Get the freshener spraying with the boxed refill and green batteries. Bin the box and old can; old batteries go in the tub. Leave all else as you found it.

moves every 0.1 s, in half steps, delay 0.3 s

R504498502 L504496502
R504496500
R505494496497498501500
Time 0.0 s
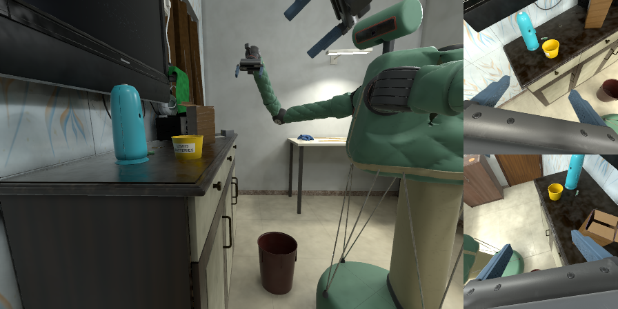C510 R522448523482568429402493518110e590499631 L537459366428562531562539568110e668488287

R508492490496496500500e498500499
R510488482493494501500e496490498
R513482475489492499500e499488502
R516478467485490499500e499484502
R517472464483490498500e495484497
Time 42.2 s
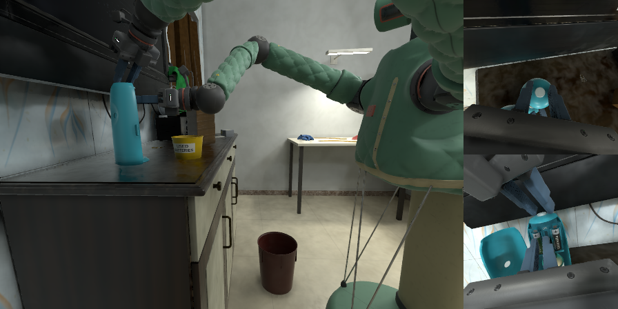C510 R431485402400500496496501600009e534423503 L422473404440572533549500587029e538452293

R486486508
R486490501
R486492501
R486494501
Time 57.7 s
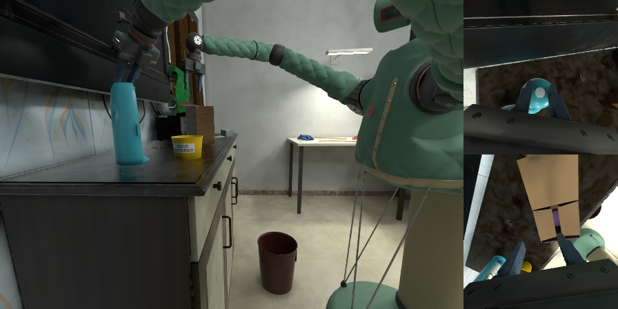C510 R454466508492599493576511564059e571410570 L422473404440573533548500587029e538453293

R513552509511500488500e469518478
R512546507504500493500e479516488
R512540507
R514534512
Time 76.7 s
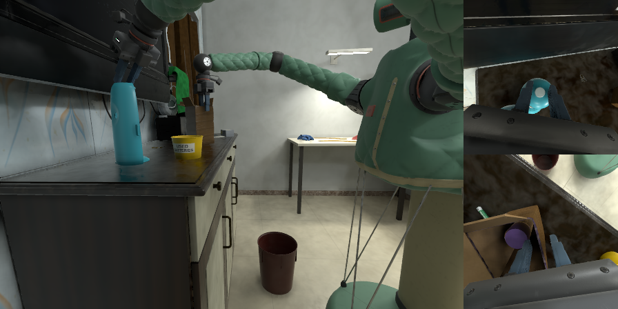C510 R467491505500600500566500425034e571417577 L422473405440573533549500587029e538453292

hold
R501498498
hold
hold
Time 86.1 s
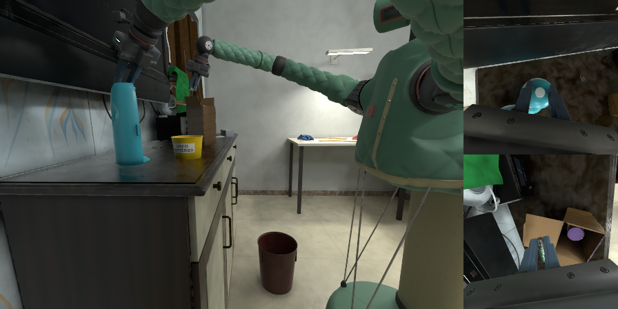C510 R450463518463593502593537498012e577421585 L422473405440573533549500587029e538453293

R498500375531458535500e464484453
R498506375534460537500e458482443
R498514378537462536500e455482437
R499518381538466535500e451484427
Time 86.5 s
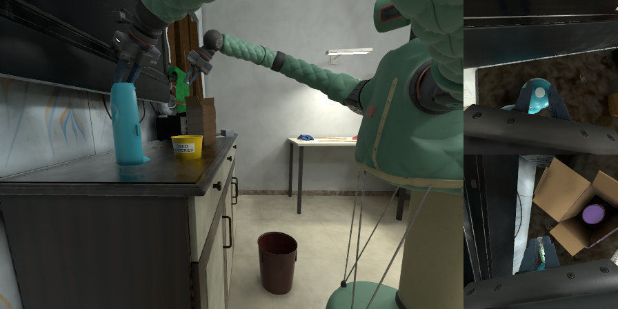C510 R450460490439579500573556539012e574416578 L422473405440573533549500587029e538453293

R497524380540468536500e443486416
R498530383542472536500e441490408
R498536383544476536500e438496397
R499538390544480533500e439502391
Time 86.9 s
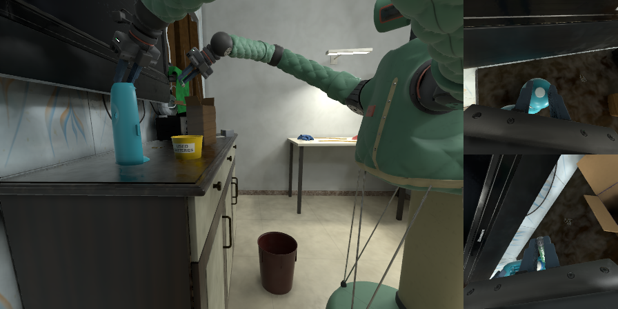C510 R449463463420560499541556572012e566410565 L422473405440572533549500587029e538453293

R499544390544482533500e439504382
R499548394544484533500e441510374
R495548401541488534500e445518372
R485542410537490532500
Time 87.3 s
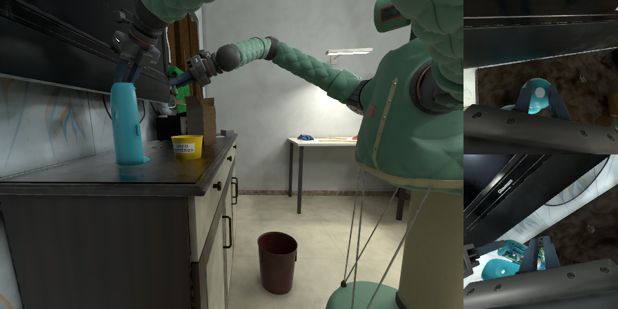C510 R448471437407537499513535593012e554408543 L422473405440572533549500587029e538453293

R465528435524494527500
R446518461511496522500
R444508481503498515500
R458502493500500512500e478532470
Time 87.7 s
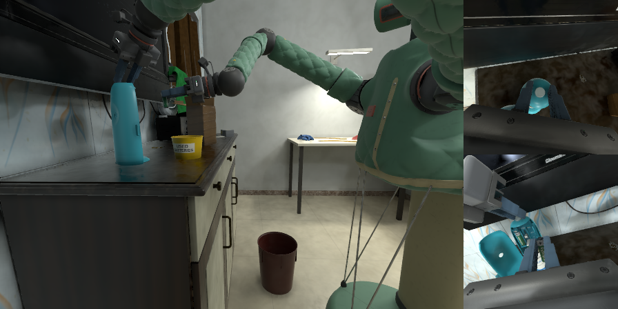C510 R446482415401513497498505600012e543409516 L422473405440572534549500587029e538453293

R480498498
R496498500
hold
hold
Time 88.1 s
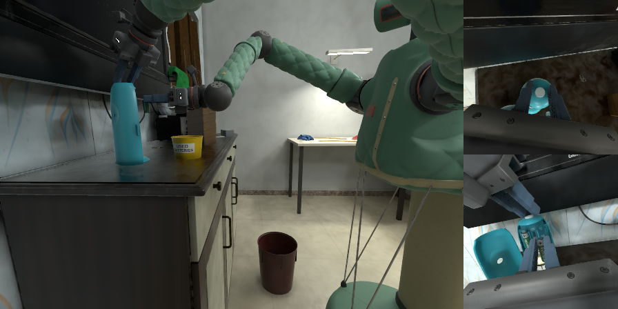C510 R435484408400501496496499600012e537416506 L422473405440572533549500587029e538452293

hold
hold
R502498505
R501498507
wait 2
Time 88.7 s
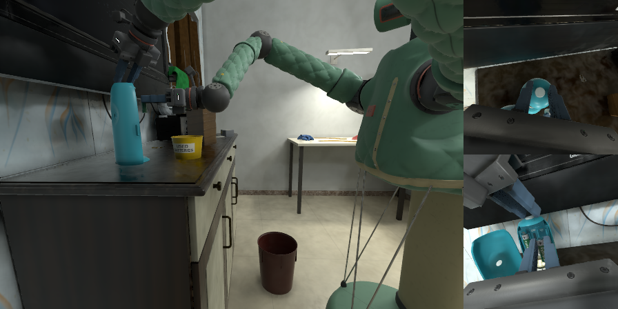C510 R434485408400500496496499600012e537416506 L422473405440572534549500587029e538452293

R487498502e484534512
R474496502498498499500e476554523
R473496503e480546516
R480496503499498502500e488526500
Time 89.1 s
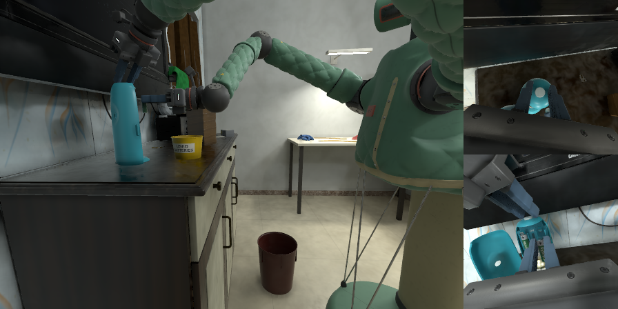C510 R434484409400500496496499600012e537416506 L422473405440572534549500587029e538453293

R484496500
R487498499
R487498502
R487496502
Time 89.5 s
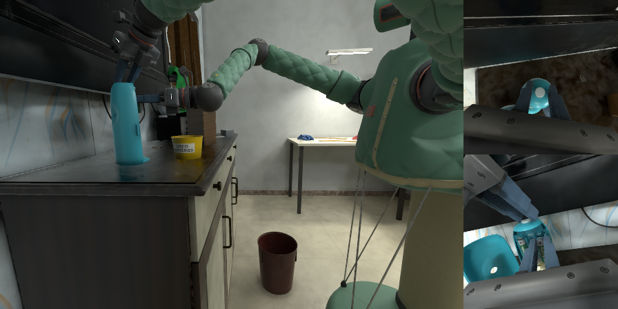C510 R428484409400500495495500600012e534423510 L422473405440572534549500587029e538453293

R492496502
hold
hold
R501498503500500500510
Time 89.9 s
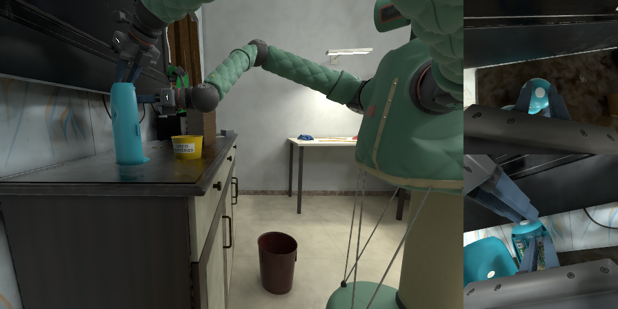C510 R426484409400500495495500600012e534424510 L422473405440572534549500587029e538453293

R503498504500500500506
hold
R505498503
R516502504
R523504504
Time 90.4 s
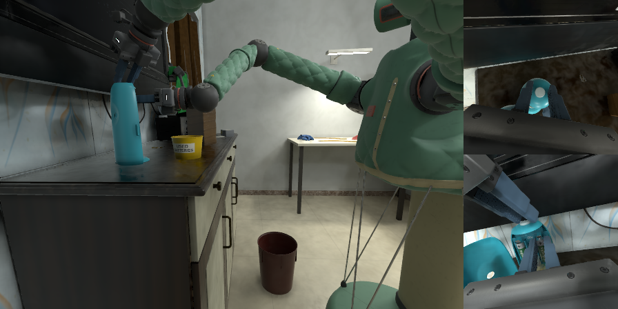C510 R425484409400500495495500600019e534424510 L422473405440572534549500587029e538453293

R517500502
hold
hold
R502500501
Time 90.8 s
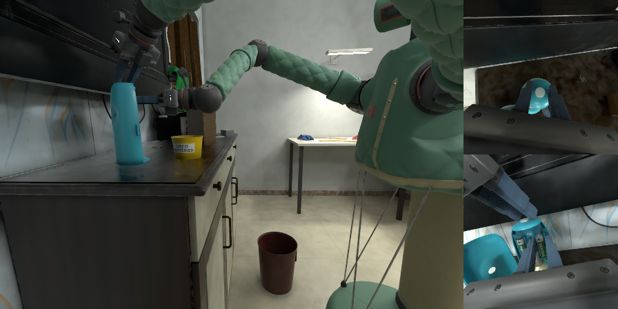C510 R428485409400500495495500600018e534424511 L422473405440572534549500587029e538453293

hold
hold
hold
hold
hold
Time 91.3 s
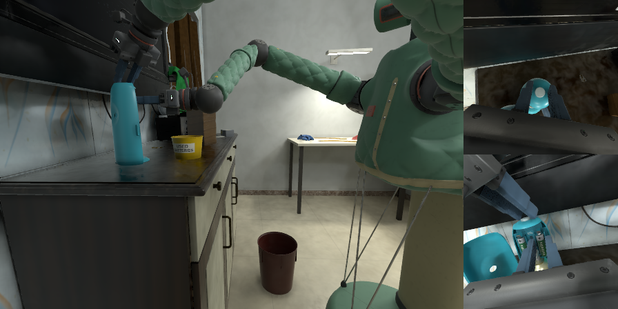C510 R429485409400500495495500600018e534424511 L422473405440572534549500587029e538453293

R502504501499500502491
R502510501
R501508503
R499500502
R493498501
R488498500
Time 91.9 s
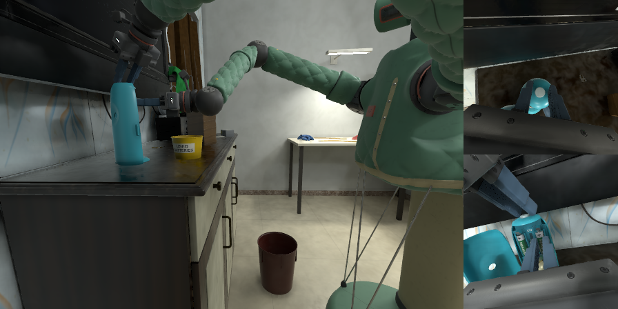C510 R429487409400500495495500600009e534425510 L422473405440572534549500587029e538453293

R489498503
hold
R495496502500500500497
Re496504486
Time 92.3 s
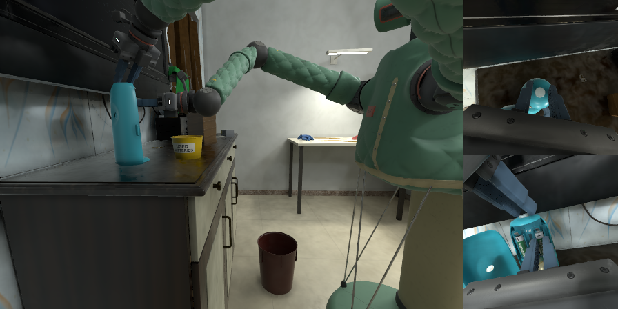C510 R427487409400500495495500600010e533426510 L422473405440572534549500587029e538453293

R495496502
R495498502500500500504
hold
hold
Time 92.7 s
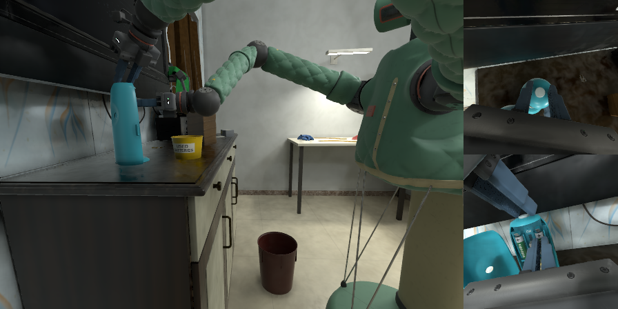C510 R426487409400500495495500600005e533425509 L422473405440572534549500587029e538453293

hold
R501498503
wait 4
R517500502501500498500
R535506503501500494540
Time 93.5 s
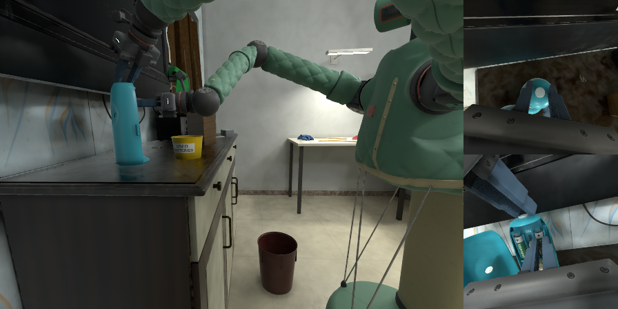C510 R426487409400500495495500600007e533425509 L422473405440572534549500587029e538453293

R541518500500500484540
R539534496500500475540
R525548491501498469521e498504492
R511554488503500465500
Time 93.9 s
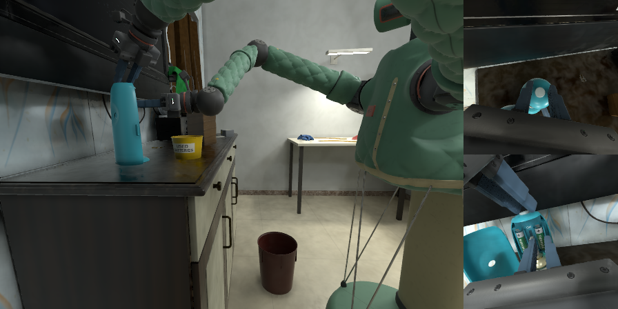C510 R431489409400504495495500600026e534424510 L422473405440572534549500587029e538453293

R506558485502500462500
R501556487501500464500
R481546492500500475500
R462532495501500487500
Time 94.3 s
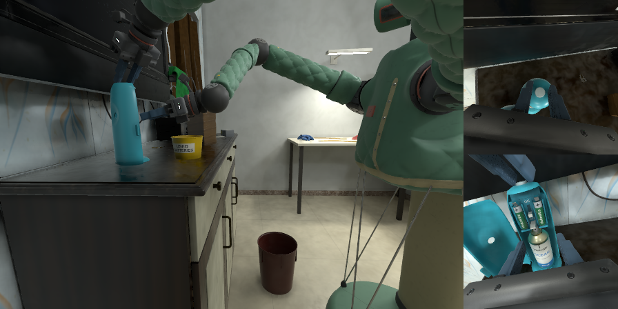C510 R435498407403524495494500600058e535423510 L422473405440572534549500587029e538453293

R458518498
R464506499
R470502500e490518481
R472498501
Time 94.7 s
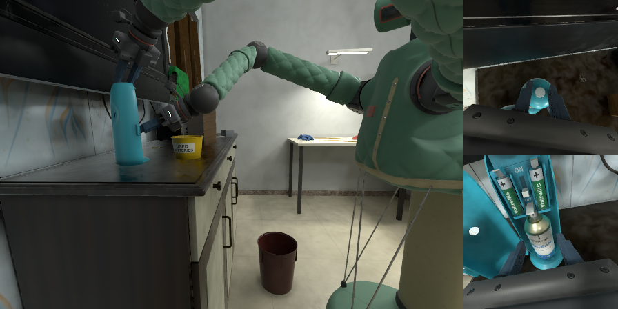C510 R430509404409542495495500600058e532427507 L422473405440572534549500587029e538453293

R484496500
hold
R499498502
R499498502500500500490
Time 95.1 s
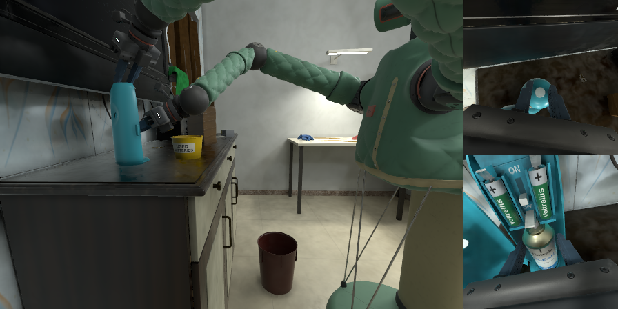C510 R423510404409542495495500600057e531429504 L422473404440572534549500587029e538452293

R499498502500500500490
R499498502500500500490
R501498503500500500490
R502498501500500500490
R502498501500500500490
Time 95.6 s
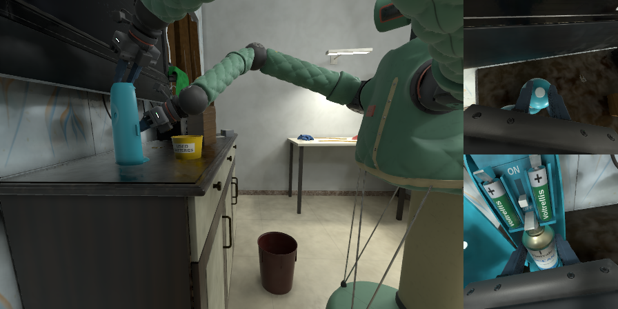C510 R423510404410542495494500600051e531429504 L422473404440572534549500587029e538453293

hold
hold
R501494503
R504488502
R514488503
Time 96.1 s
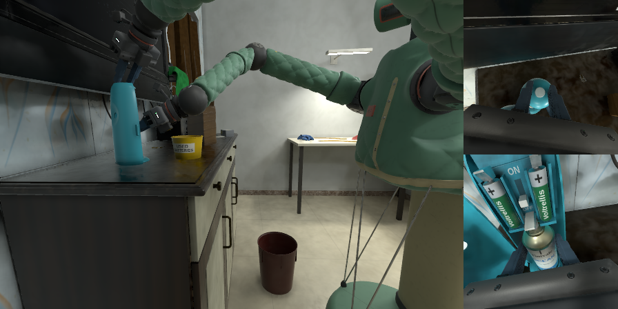C510 R422510404410542495494500600050e531429504 L422473404440572534549500587029e538452293

R526494503
R532496504
R534496505
R538496505
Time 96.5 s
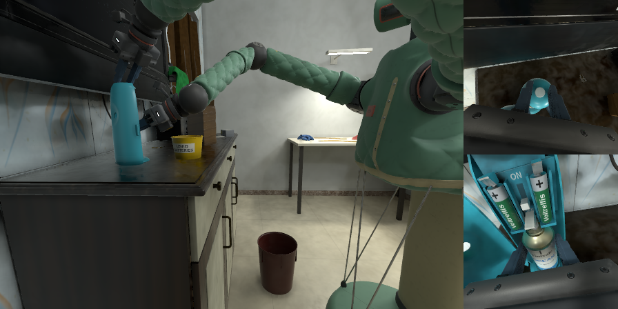C510 R423509404410543495494500600050e531428505 L422473404440572534549500587029e538452293

R542494507
R540478519
R533458536e519470531
R525442559500496500500e528462554
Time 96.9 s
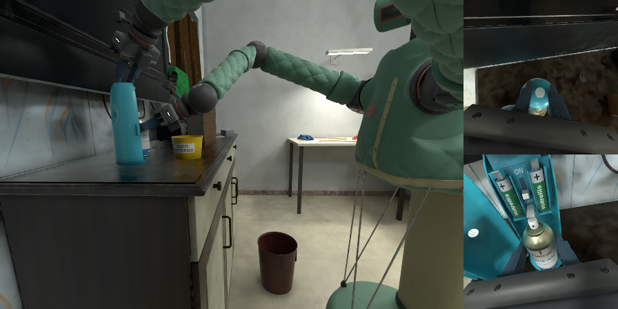C510 R431508404410542495494500600050e533426507 L422473404440572534549500587029e538452293

R518442576500492500500e532468575
R515464590500488500500
R515488597500482500500
R516502600500478500500
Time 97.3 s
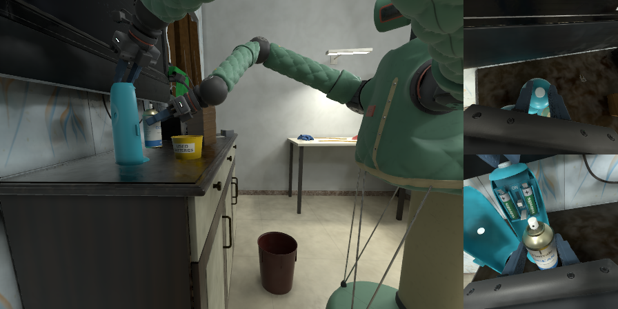C510 R438500412409542494493500600050e538418516 L422473404440572534549500587029e538452293

R518506601500476500500
R518508601500476500500
R517514594500478500500e542530598
R512538566500484500500e520542568
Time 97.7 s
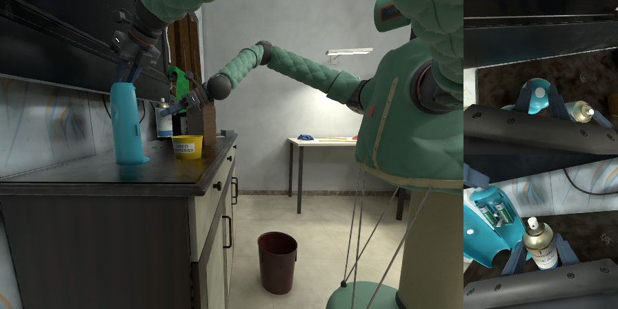C510 R441496432411542483481500598050e546417540 L422473405440572534549500587029e538453293

R507556533500492500500
R501554510
R502542501
R502528501
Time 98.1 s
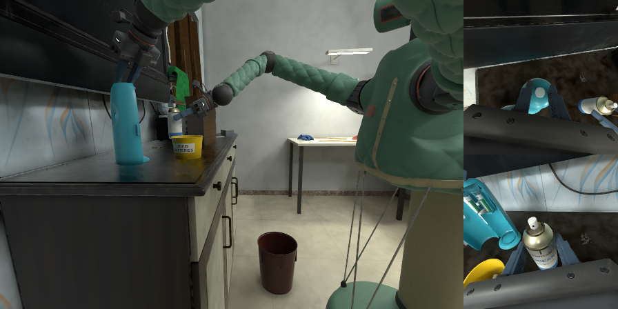C510 R445501451415542469465500594050e555423562 L422473405440572533549500587029e538453292

R502520501
R502512501
hold
hold
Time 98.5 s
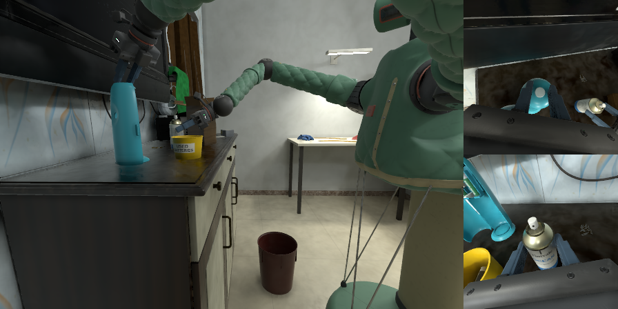C510 R445511452415542468465500594050e553431565 L422473405440572533549500587029e538453293

R502498501
hold
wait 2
R500498500500500500524
hold
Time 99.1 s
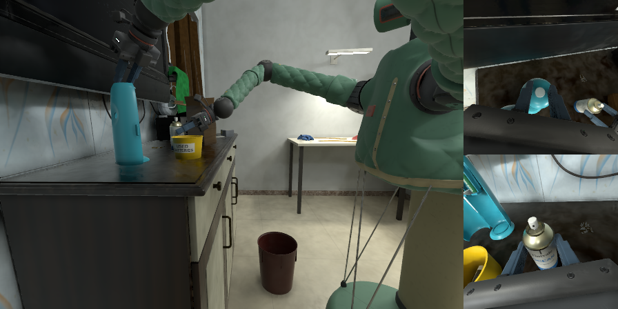C510 R445512453415542468465500594050e553432565 L422473405440572533549500587029e538453293

hold
hold
R506492501
R513480505
R520466509
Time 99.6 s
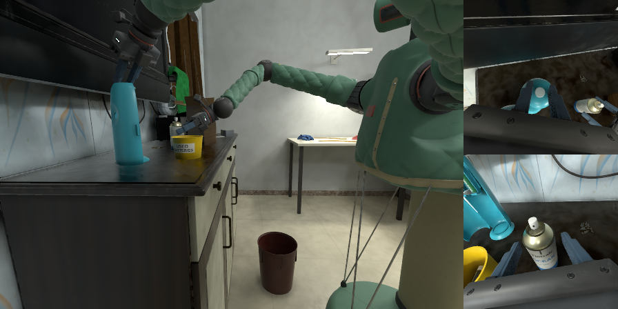C510 R445512452415542468465500594074e553432565 L422473405440572533549500587029e538453293

R526452510
R529440509
R525432509
R519422508
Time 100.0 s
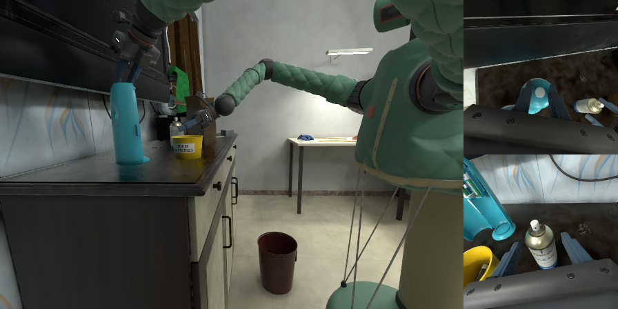C510 R447508453415542468465500594074e555429567 L422473405440572533549500587029e538453292

R511410506e532446495
R506400510498502495485e533460507
R507408524496506482500e539458508
R508420539495510472500e548430487
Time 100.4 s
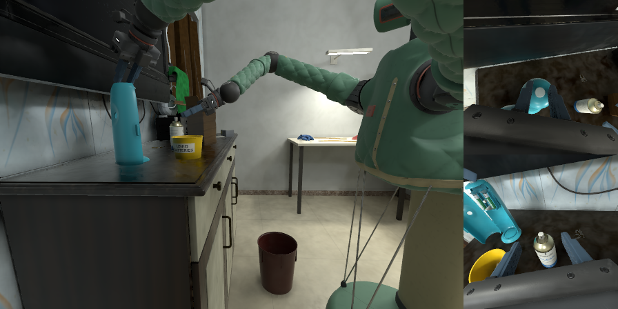C510 R453494455415542468465500594074e563418568 L422473405440572533549500587029e538453292

R513444543493514467500e545428477
R511462547492516464500e528466495
R511472551493516459500e507514520
R513478564494522453500e496532528
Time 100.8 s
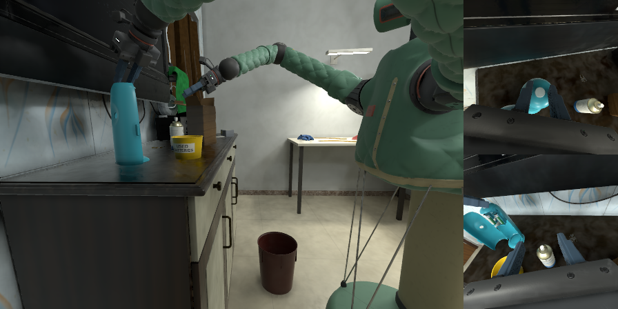C510 R454476459418549470468505595061e574405569 L422473405440572533549500587029e538453292

R515482572495526447500
R517486573497530443500
R521494571499532444500e483504489
R520502572502534446500e478500479
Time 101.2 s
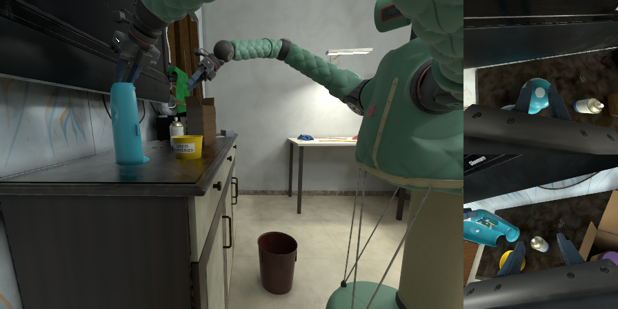C510 R456467472434572477486518597059e580403573 L422473405440572533549500587029e538453293

R517506573506536448500e470508476
R516514570508536452500e457530483
R515518565511534456500
R512516552509528464500
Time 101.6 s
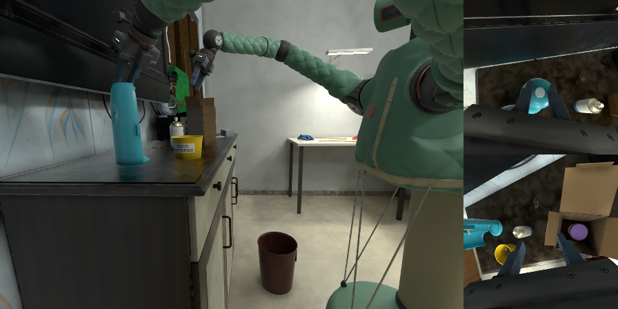C510 R460466486461591486513520597059e579403573 L422473405440573533549500587029e538453293

R510510533506520476500
R505506516504510489500
hold
R502500501
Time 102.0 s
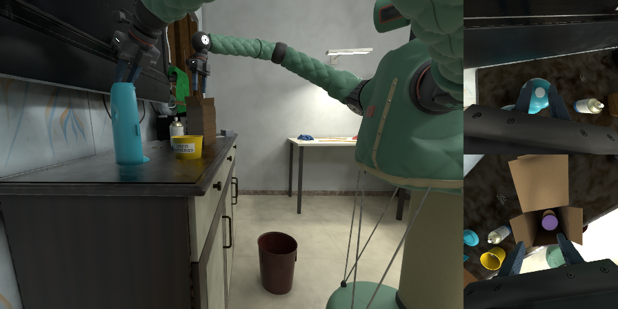C510 R463469502495600498544504590059e573407570 L422473405440573533549500587029e538453292

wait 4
R501500498
hold
R501498498
hold
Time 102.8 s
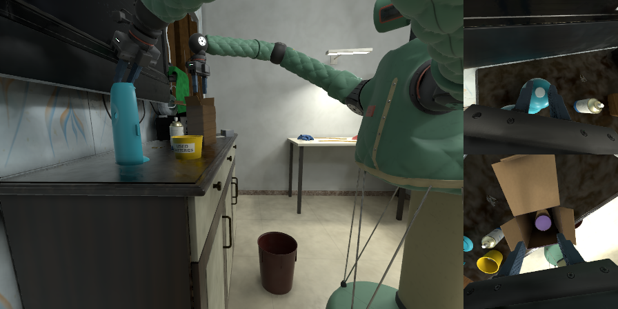C510 R463470504500600499548500588059e572408570 L422473405440573533549500587029e538453292

hold
R502508501
R502522501e479536509
R503540504e475548516
R502556508502500501500e478540511
